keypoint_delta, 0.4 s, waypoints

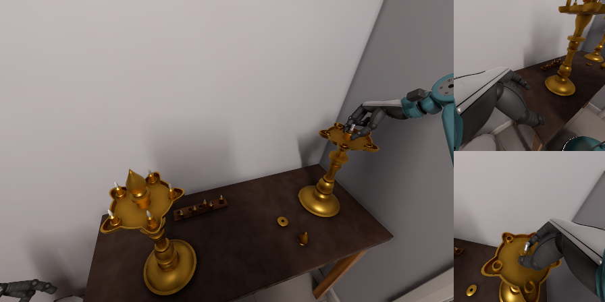R 380 315 498, -50 87 -5, -10 0 99, 12, tips 15 26 124, 15 62 126, 7 45 63. L -392 503 101, 67 74 3, 5 0 -100, 48, tips 15 -4 125, 15 -90 126, 6 -44 74. Base. Head -18 38. Camera 652, 0 62 79, 100 0 0

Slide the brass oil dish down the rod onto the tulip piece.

R500499500501499495501499504t500498500i500502500m500500500 L500500500500500496500500505t500500500i500500500m500500500 B500500500
